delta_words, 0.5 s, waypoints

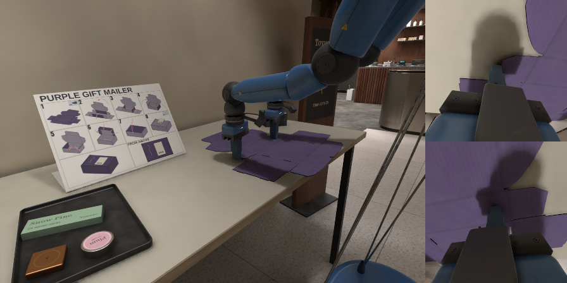R 262 320 1043, 0 100 0, 64 0 77, 0. L 75 318 816, 5 100 5, 64 -7 77, 0. Base. Camera 335, -1 31 95, 100 3 0

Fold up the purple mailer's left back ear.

R right 1 down 5 near 1 tipaway 0 L right 19 up 36 away 24 tipaway 13 tipright 11 open 1 B500499500
